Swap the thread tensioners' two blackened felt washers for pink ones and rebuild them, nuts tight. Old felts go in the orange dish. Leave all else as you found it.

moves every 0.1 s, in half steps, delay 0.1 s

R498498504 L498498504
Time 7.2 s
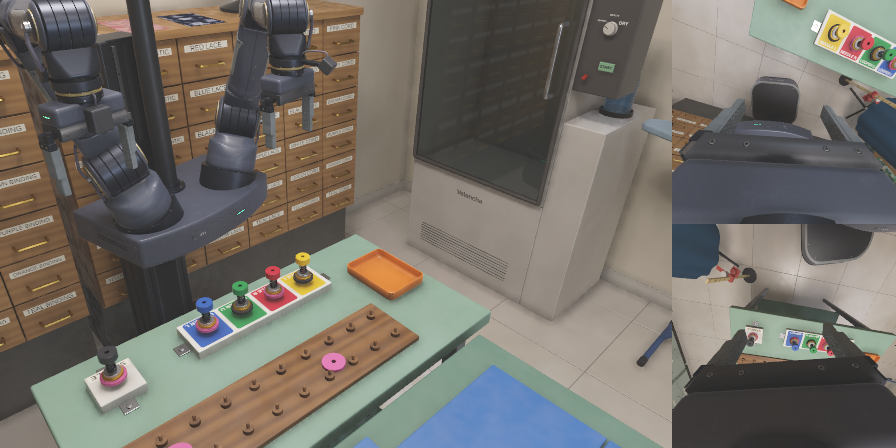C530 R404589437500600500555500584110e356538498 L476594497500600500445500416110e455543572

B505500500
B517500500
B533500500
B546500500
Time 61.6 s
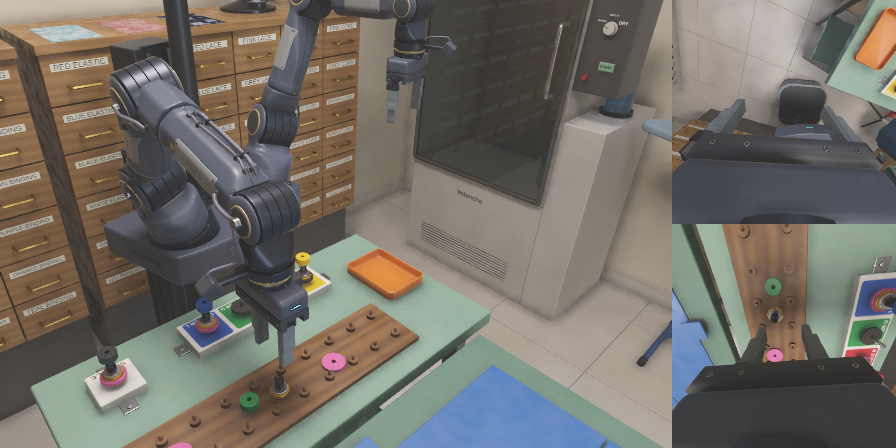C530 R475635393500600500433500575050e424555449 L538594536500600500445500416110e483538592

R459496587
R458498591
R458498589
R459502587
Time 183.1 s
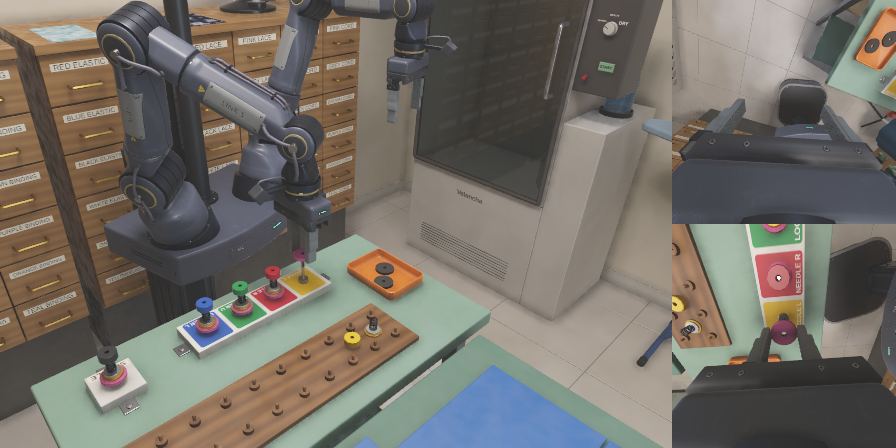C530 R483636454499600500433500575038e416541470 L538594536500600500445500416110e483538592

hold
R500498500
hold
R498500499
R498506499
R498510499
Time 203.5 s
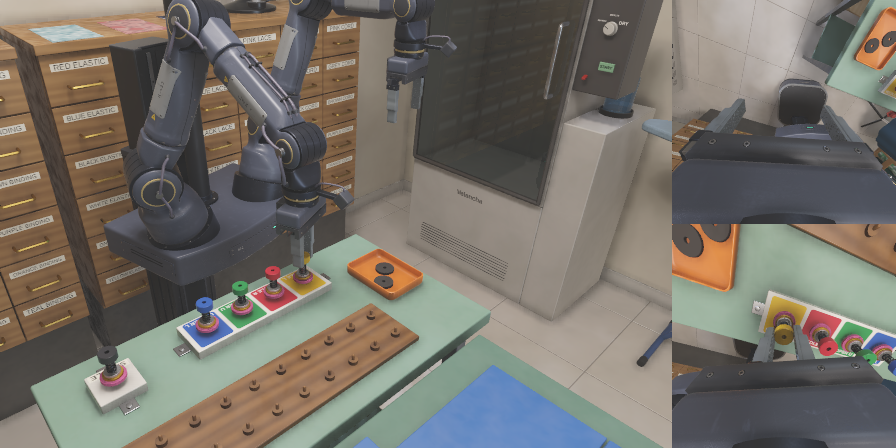C530 R483639454500600500458500409026e435540501 L538593536500600500445500416110e483538592

hold
hold
hold
R496500498500492500500
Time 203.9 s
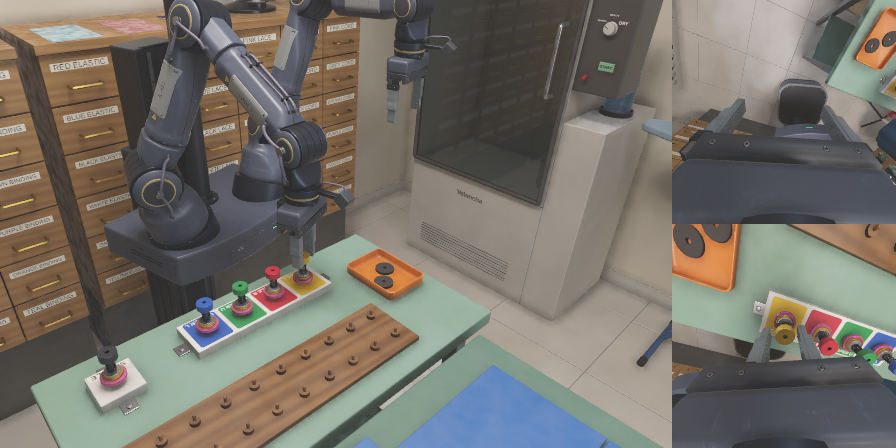C530 R484639454500600500458500409037e435540501 L538593536500600500445500416110e483538592

R496500498500456500500
R497500501500416500500
R497498501500398500500
R497498501500396500500
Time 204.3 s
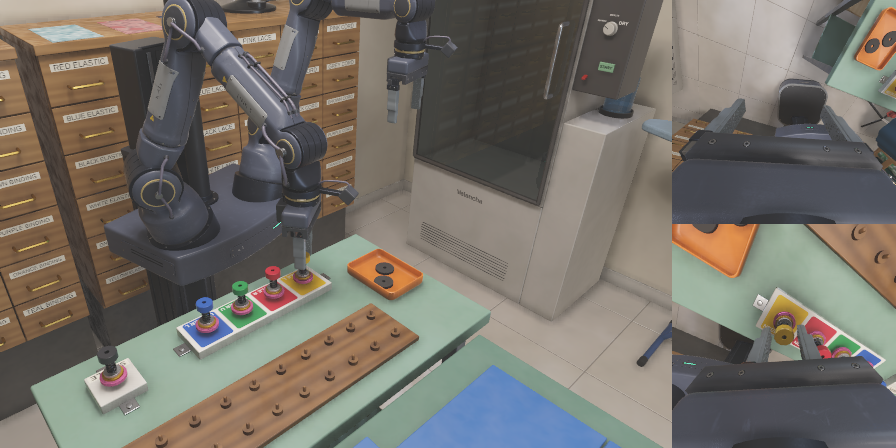C530 R483639454500600500490500400037e432539498 L538594536500600500445500416110e483538592

R498498499501394498500
R498500499501394498500
R497500501500394500500
R499498502500392500500
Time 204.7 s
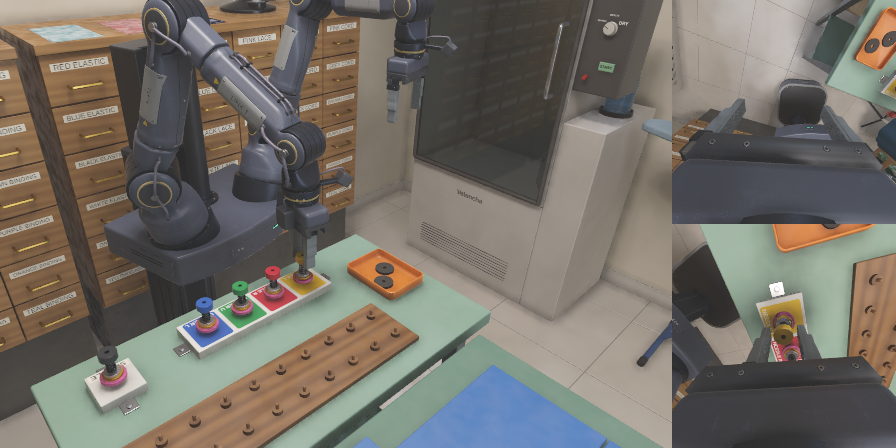C530 R483639454500600500563500422037e427538489 L538593536500600500445500416110e483538592

R499498502500394500500
R497498501500394500500
R497498501500394500500
R498498499500392500500
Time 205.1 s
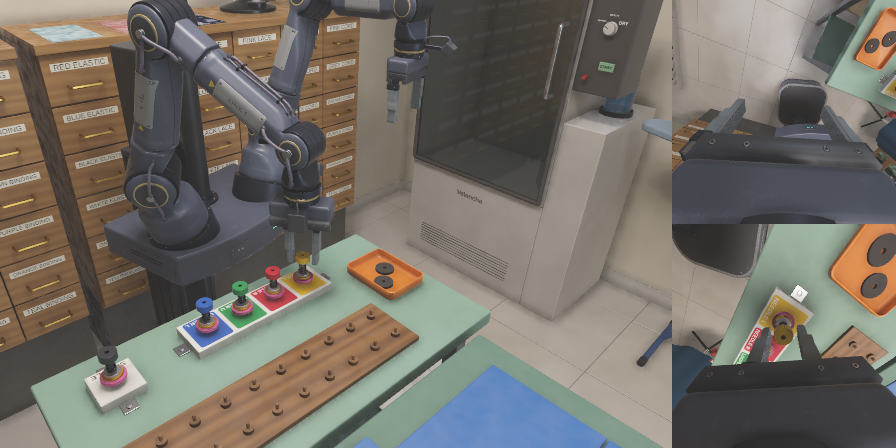C530 R483639454500600500600500491037e423538483 L538593536500600500445500416110e483538592

R498500499500394500500
R497500501500394500500
R499498502500394500500
R499498502500392500500
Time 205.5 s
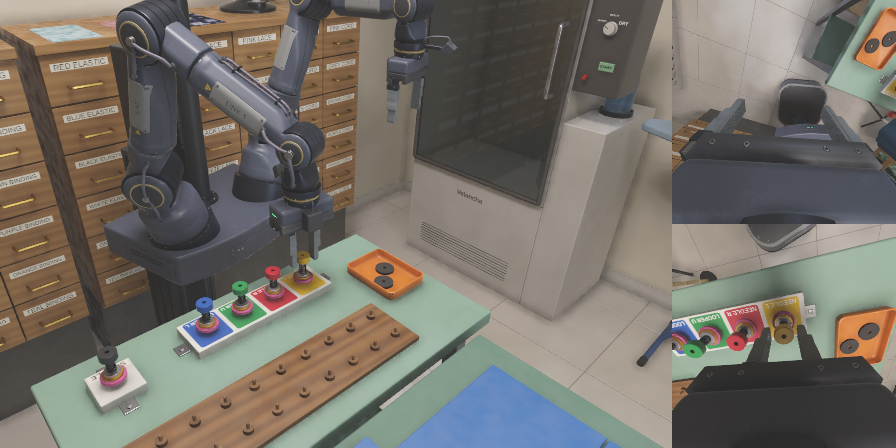C530 R483639454500600500576500565037e421539477 L538593536500600500445500416110e483538592

R497498501500394500500
R497500501500396500500
R499500502500392500500
R497498501500394500500
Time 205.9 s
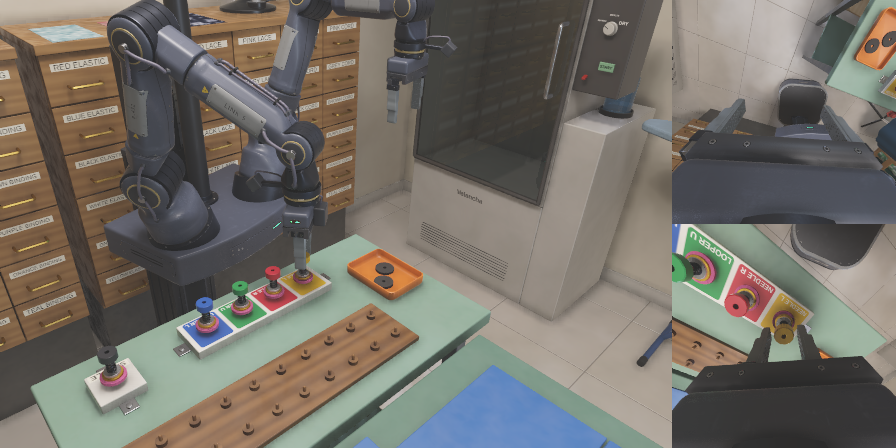C530 R483639454500600500505500600037e419540473 L538593536500600500445500416110e483538592

R498498499500394500500
R499498502500394500500
R499500502500394500500e498502490
R497500501500396500500
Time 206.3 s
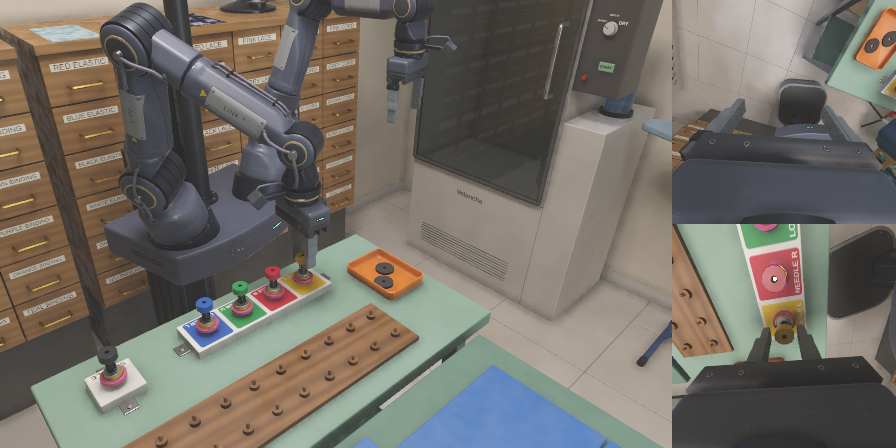C530 R483639454500600500431500573037e417541469 L538593536500600500445500416110e483538592

R497498501500396500500
R498498499500394500500
R500498500501394498500
R499500502500394500500
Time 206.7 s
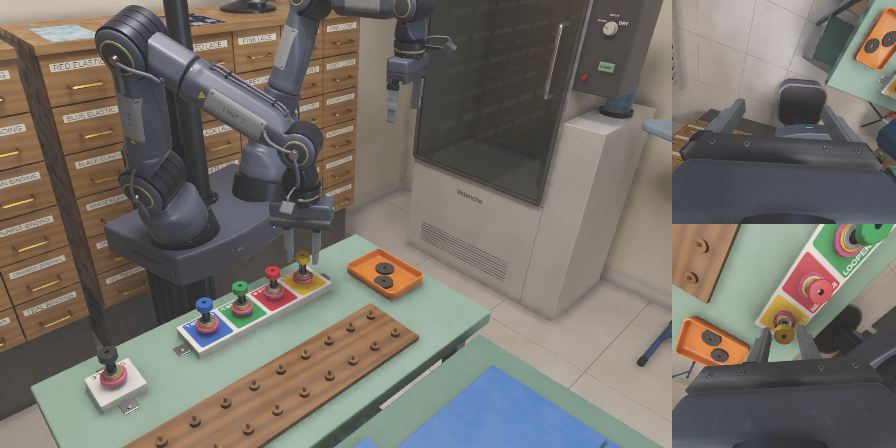C530 R483639454500600500400500502037e416542466 L538593536500600500445500416110e483538592

R497500501500394500500
R497500501500396500500
R499498502500394500500
R499498502500402500500
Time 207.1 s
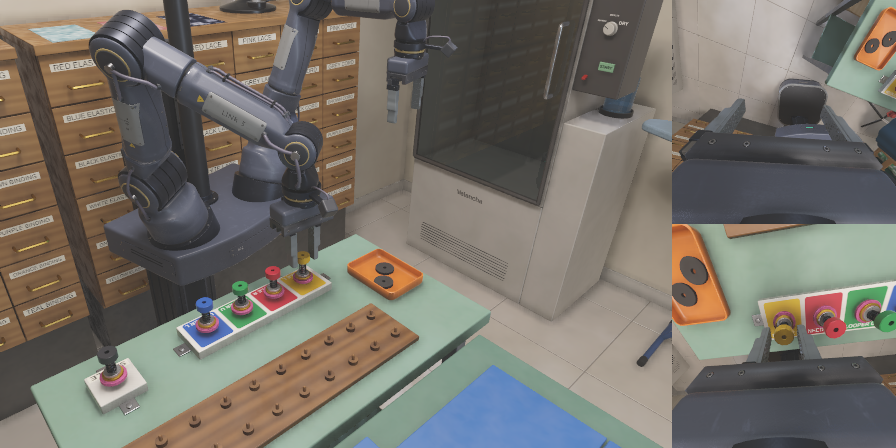C530 R483639454500600500429500430037e415544463 L538593536500600500445500416110e483538592

R497498501501438498500
hold
hold
R499500502500500500463
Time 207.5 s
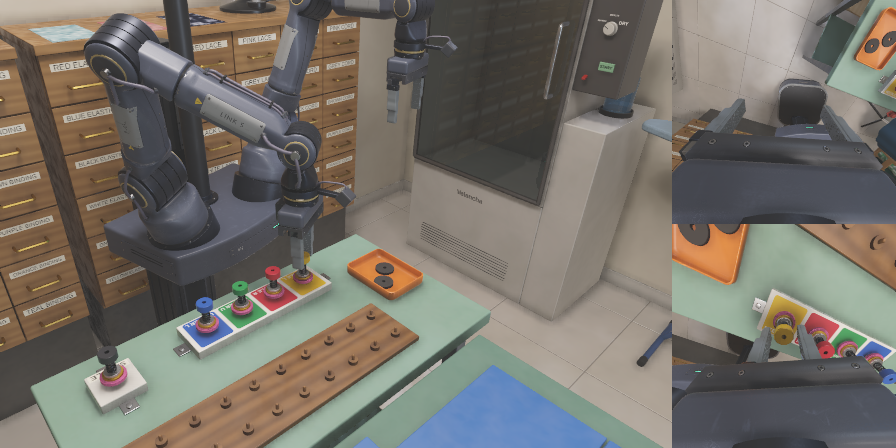C530 R483639454500600500469500405037e414544461 L538593536500600500445500416110e483538592

hold
hold
hold
hold
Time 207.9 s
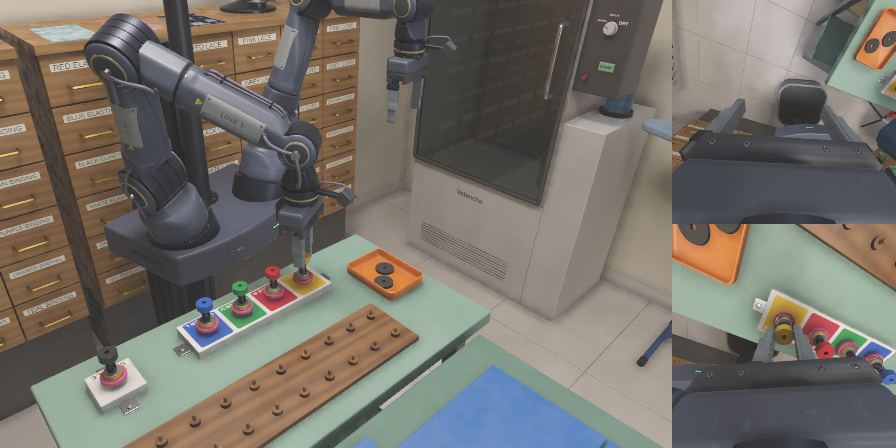C530 R483639454500600500469500405027e414544461 L538593536500600500445500416110e483538592

hold
R499498502500508500500
R499498502500544500500
R499498502500584500500
R499498502500604500500
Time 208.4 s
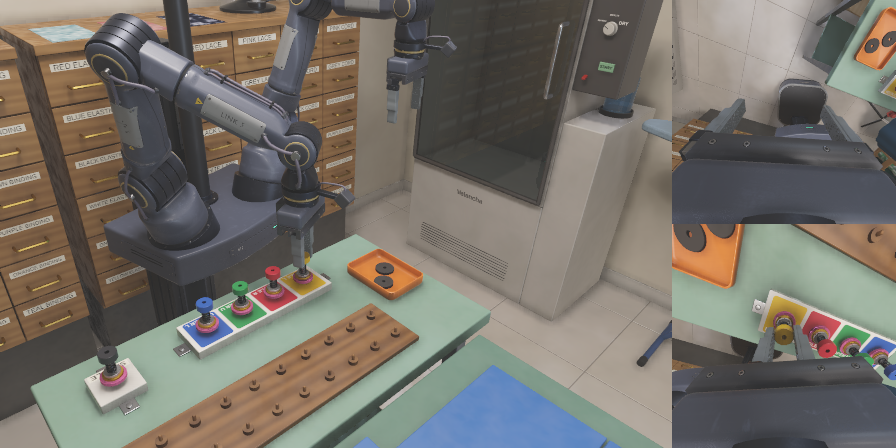C530 R483639454500600500456500410026e414544462 L538593536500600500445500416110e483538592

R499498502500606500500
R499498502500608500500
R499498502500606500500
R499498502500606500500e511492520
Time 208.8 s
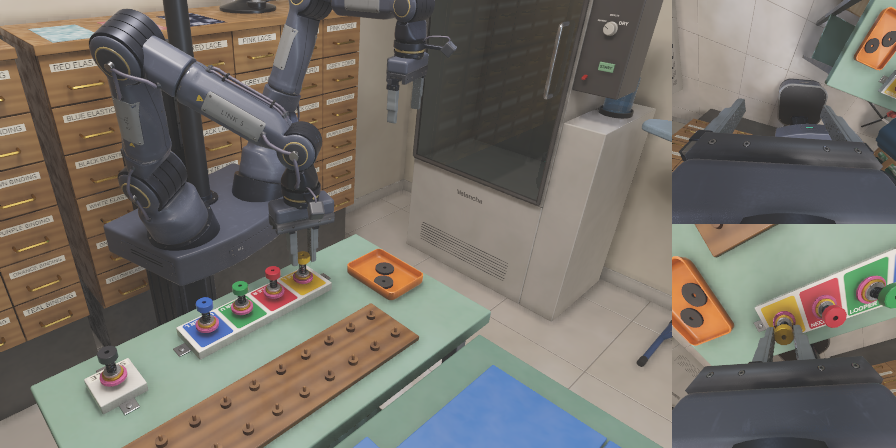C530 R483639454500600500405500468026e415543465 L538593536500600500445500416110e483538592

R499498502500606500500
R499498502500608500500
R499498502500606500500
R499498502500606500500
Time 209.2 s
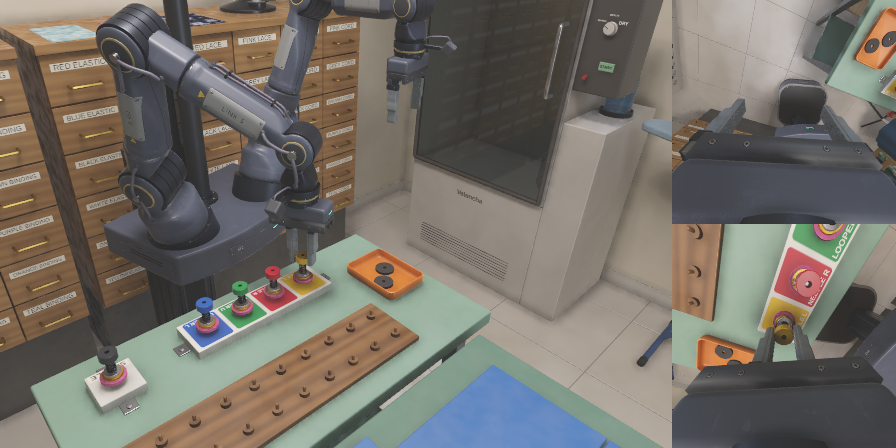C530 R483639454501600500411501545026e416541468 L538593536500600500445500416110e483538592

R499498502500606500500
R499498502502608501500
R499498502502606501500
R500498500500608500500
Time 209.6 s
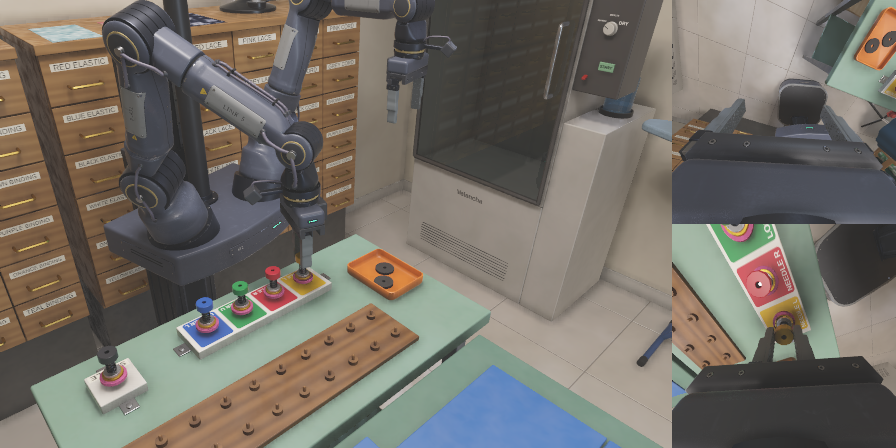C530 R483639454500600500470500595026e418540472 L538593536500600500445500416110e483538592

R500498500500606500500
R500498500501606498500
R500498500501606498500
R500498500500608500500e513496525
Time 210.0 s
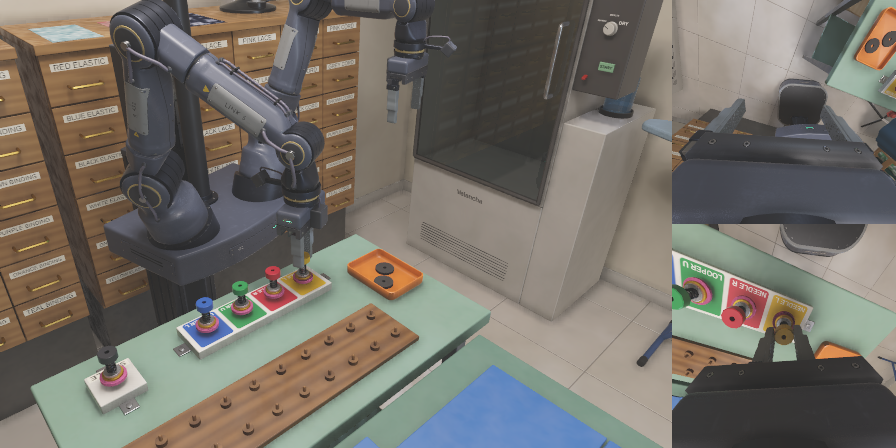C530 R483639454500600500547500588026e420539475 L538593536500600500445500416110e483538592

R500498500500608500500
R500498500500606500500
R500498500500606500500
R500498500498608499500
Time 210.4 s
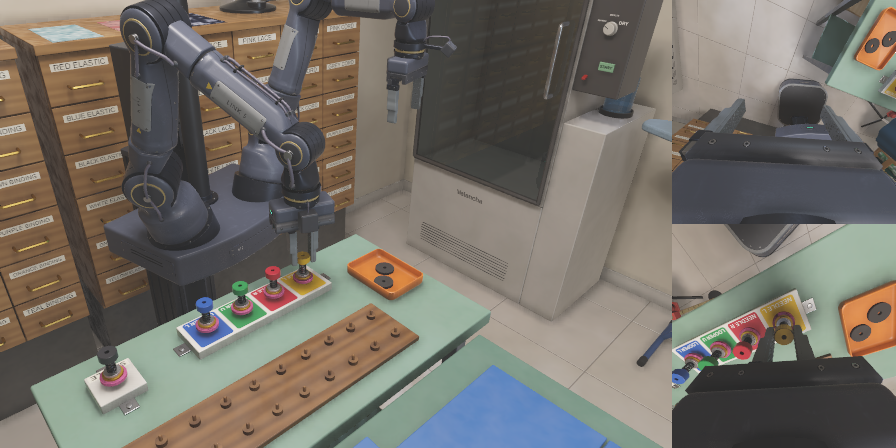C530 R483639454500600500596500528026e422539480 L538593536500600500445500416110e483538592

R500498500498608499500
R500498500500608500500
R500498500500608500500
R500498500498606499500
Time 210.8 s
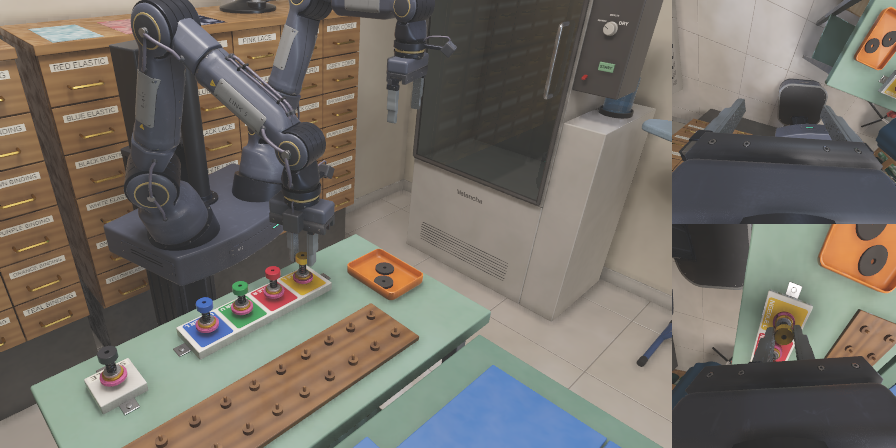C530 R483639454500600500587500450026e425538486 L538593536500600500445500416110e483538592

R500498500500606500500e524502539
R500498500500606500500
R500498500498606499500
R499498502500606500500
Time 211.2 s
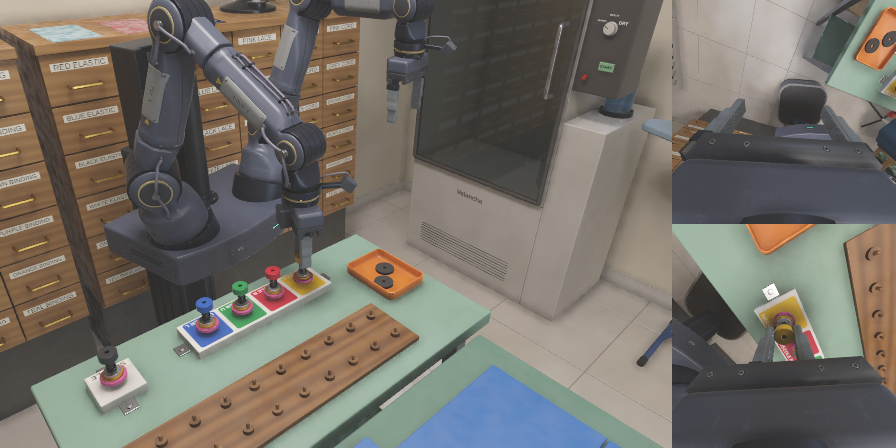C530 R483639454500600500524500403026e430539493 L538593536500600500445500416110e483538592

R499498502500598500500e533512548
R499498502500564500500
hold
hold
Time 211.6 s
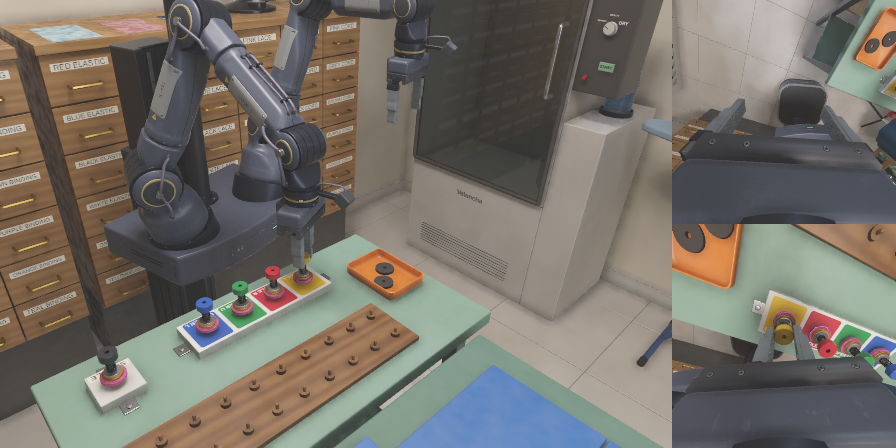C530 R483639454500600500459500409026e435541502 L538594536500600500445500416110e483538592

R499498502498500499500
hold
hold
R499498502500498500511
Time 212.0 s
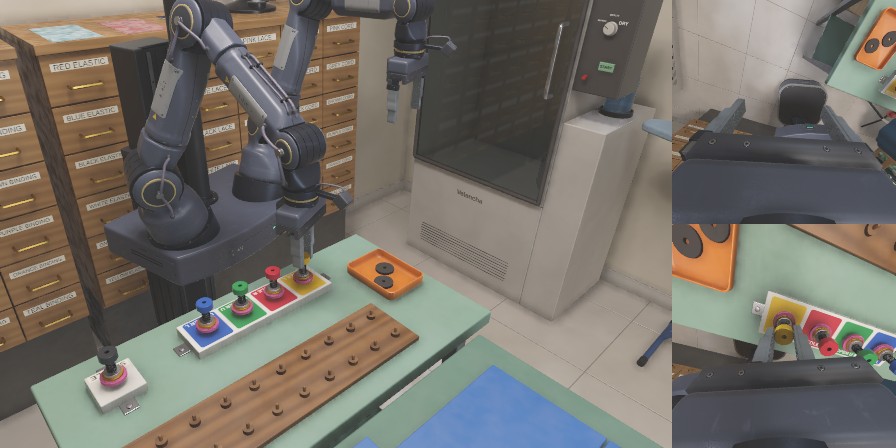C530 R483639454500600500458500409026e436541502 L538593536500600500445500416110e483538592

hold
hold
hold
R497500501500492500500
R496500500500456500500
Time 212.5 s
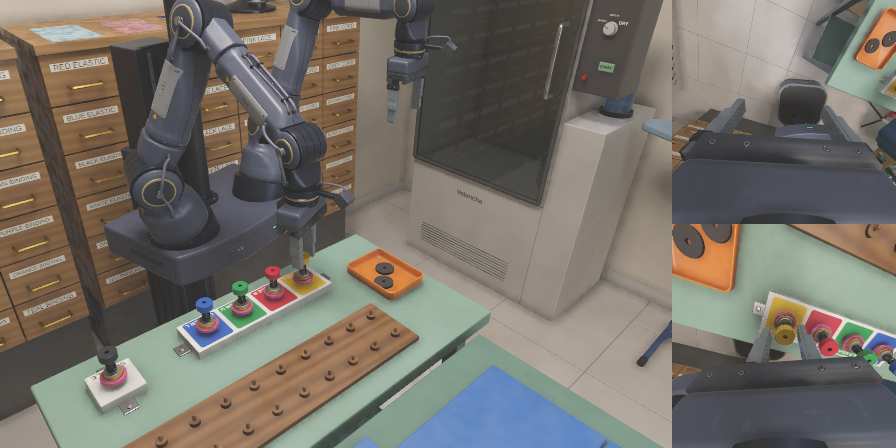C530 R484639454500600500459500409037e436541502 L538593536500600500445500416110e483538592

R496500498500416500500
R498498499500398500500
R498498499500392500500
R497498501500394500500
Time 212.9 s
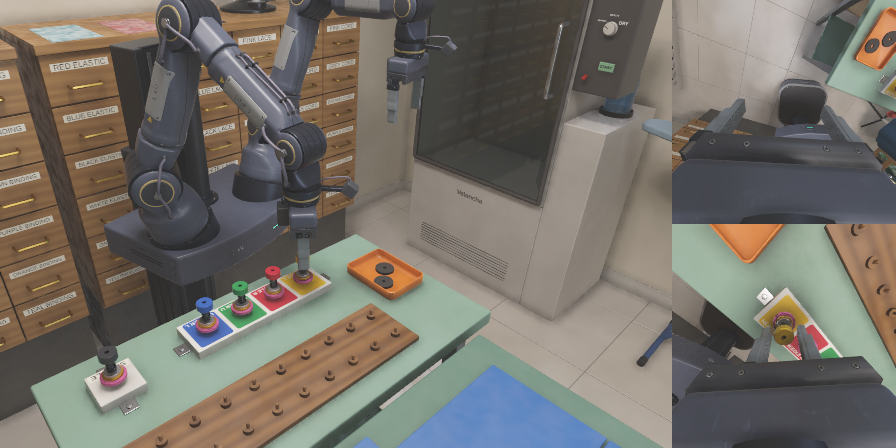C530 R483639454500600500519500402037e431539496 L538594536500600500445500416110e483538592

R497498501500394500500
R497498501500392500500
R497500501500394500500
R497500501500396500500
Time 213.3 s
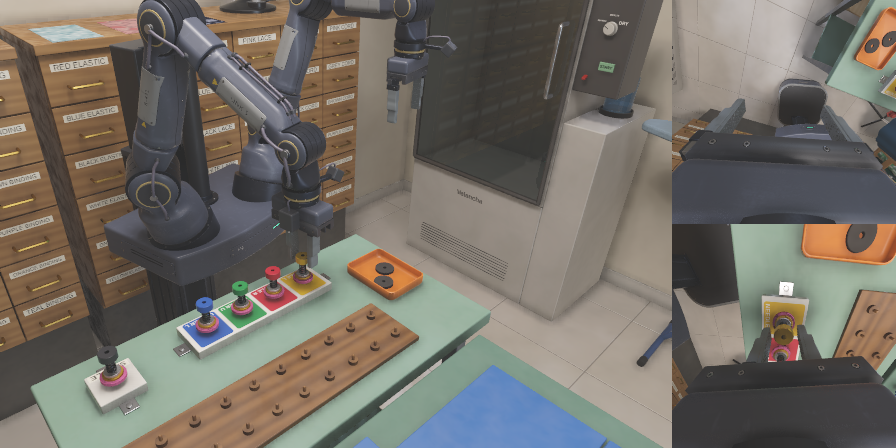C530 R483639454500600500583500445037e426538488 L538593536500600500445500416110e483538592

R498498499500392500500
R498498499500394500500
R499498502500396500500
R499500502500394500500
